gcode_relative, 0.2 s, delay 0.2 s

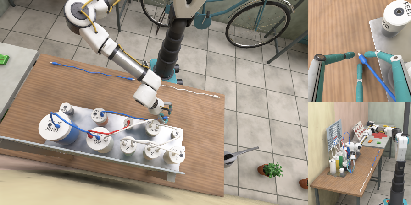R 550 -141 31, 7 49 -87, 50 -77 -39, 29, tips 0 -21 199, 18 10 200, -18 11 199. Base. Camera 808 -358 909, -36 17 -92, 13 98 13

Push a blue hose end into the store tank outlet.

G91 G1 X4.9 Y-1.1 Z6.7 A0.0 B0.0 C0.0 S29.6
